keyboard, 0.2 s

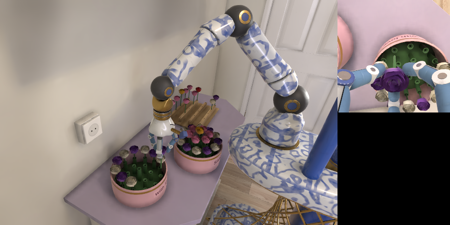R -10 525 600, 0 100 -1, -93 0 -36, 30, tips 0 -22 146, 20 11 146, -20 12 146. Base. Camera 725, 2 52 86, 100 -3 0

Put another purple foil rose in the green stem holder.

> a1 f8 s2 x14
